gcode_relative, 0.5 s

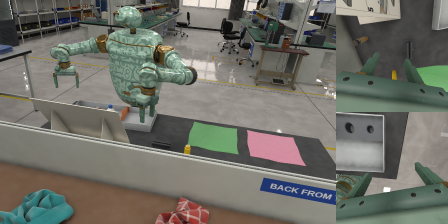R 414 -260 968, 0 0 -100, 57 -82 0, 110. L 553 396 1008, 0 -1 -100, -100 9 0, 63. Base. Camera 1394 884 1531, -81 -37 -45, -45 89 7

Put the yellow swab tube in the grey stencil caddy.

T2 G91 G1 X-1.9 Y116.1 Z-16.6 A-0.2 B-0.3 C17.3 S62.5
